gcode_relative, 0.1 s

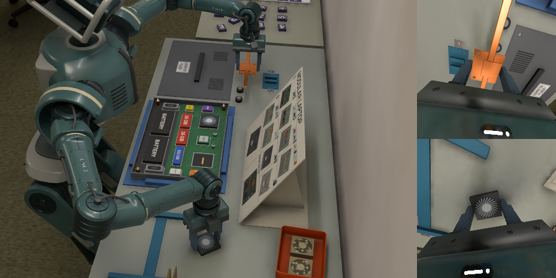R 403 -308 12, 0 0 -100, 81 59 0, 58. L 457 442 80, 2 -1 -100, -100 -2 -2, 61. Base. Camera 517 -1331 1220, -8 76 -64, 99 12 2

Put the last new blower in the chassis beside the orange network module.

T1 G91 G1 X0.0 Y0.1 Z4.9 A0.0 B0.0 C0.0 S55.4
T2 G91 G1 X0.0 Y0.0 Z0.0 A0.0 B0.0 C0.0 S50.7
